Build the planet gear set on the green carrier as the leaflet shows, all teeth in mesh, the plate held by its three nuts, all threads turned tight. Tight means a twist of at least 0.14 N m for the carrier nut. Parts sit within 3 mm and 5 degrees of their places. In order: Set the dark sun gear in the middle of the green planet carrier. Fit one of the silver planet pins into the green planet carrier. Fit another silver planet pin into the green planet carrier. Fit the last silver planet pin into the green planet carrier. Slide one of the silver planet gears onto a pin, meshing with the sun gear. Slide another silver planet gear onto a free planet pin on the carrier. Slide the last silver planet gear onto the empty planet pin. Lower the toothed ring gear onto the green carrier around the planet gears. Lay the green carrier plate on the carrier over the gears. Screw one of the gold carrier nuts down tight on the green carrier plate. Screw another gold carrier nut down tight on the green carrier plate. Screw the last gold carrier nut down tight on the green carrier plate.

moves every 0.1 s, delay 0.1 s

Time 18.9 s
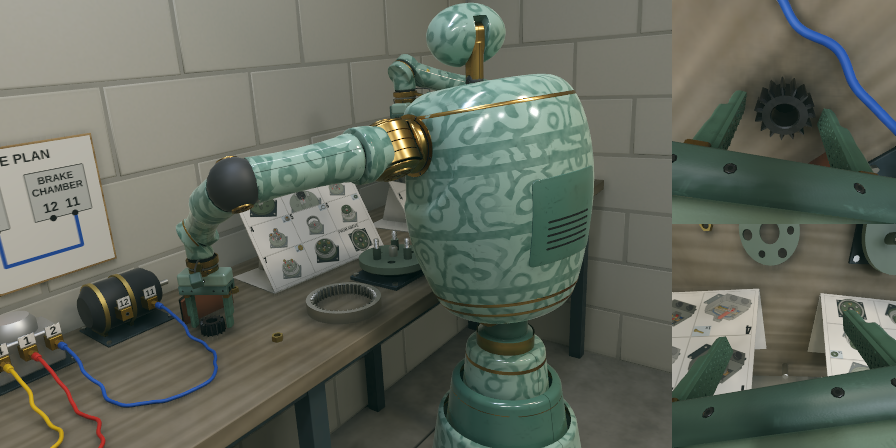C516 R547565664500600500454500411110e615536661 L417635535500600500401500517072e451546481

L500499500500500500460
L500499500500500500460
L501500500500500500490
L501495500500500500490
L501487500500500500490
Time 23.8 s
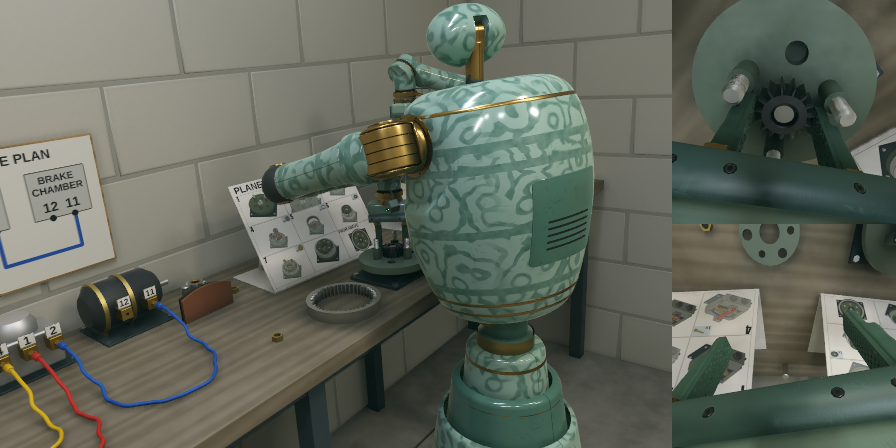C516 R547565664500600500454500411110e615536661 L525623600500600500402500520054e461565567

R510506506500499500460 L500500500500499500512
R520512513500498500460 L500499500
R530517519500498500460 L501492499
R536521522500498500471 L501483499
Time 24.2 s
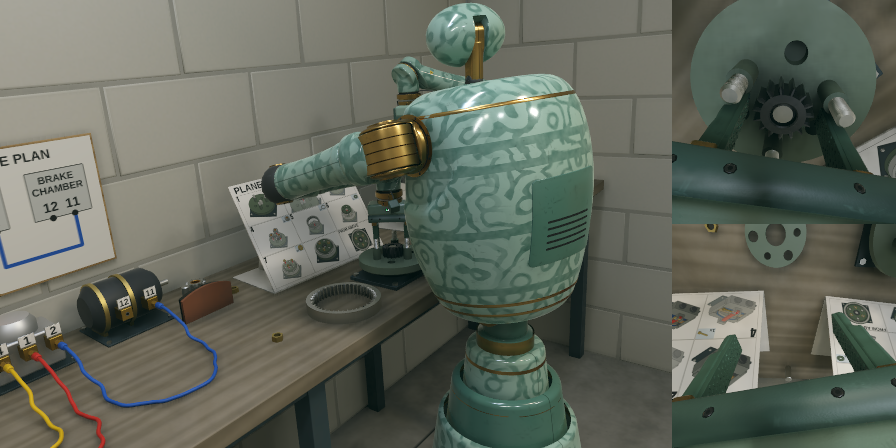C516 R551568667500600500455500411075e619537662 L524623600499600500402499519066e461565567

R539523525500497500500 L499472499500501500500
R539523525500496500500 L495466498500502500500
R539523524500497499500 L479473492500508500500
R539523524500497499500 L462485487500515500500e475496464
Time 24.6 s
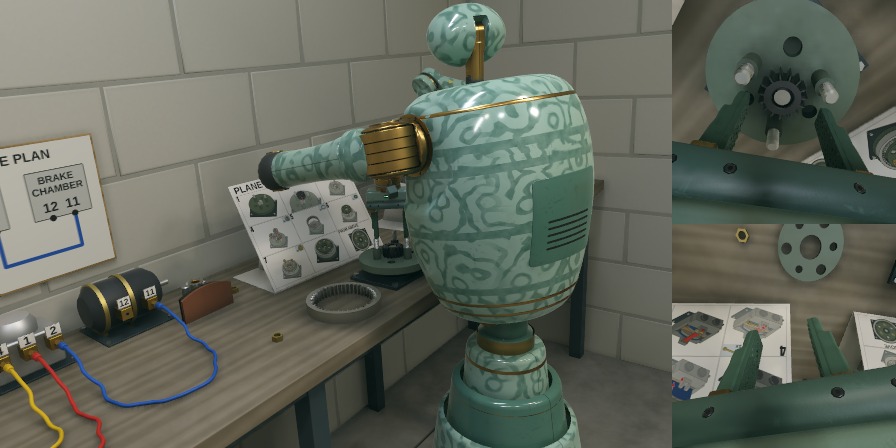C516 R567578677499600500459499409046e635543661 L524612600500600500402500521066e459556567

R538523524501497500500 L452494484500518500500e474505453
R538522524501497500500 L450497483500518501500e477505450
R539523525500497499500 L450497483499519501500
R539523525500497499500 L450498483499519501500
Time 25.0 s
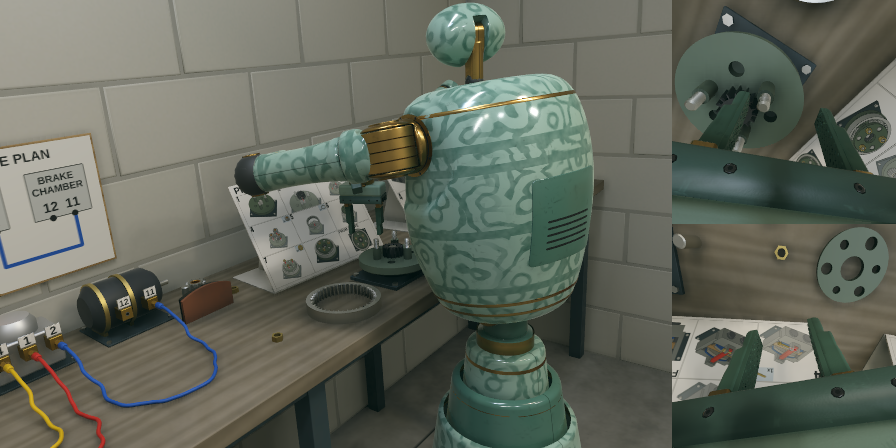C516 R584588687499600500464500407046e649547657 L505608594500600501410500543066e448555549

R539523524500497500500 L449498484500519501500
R539523524501497500500 L450498483500519501500
R539523524501497499500 L450497483500519501500
R538524524500497499500 L450497483500519501500
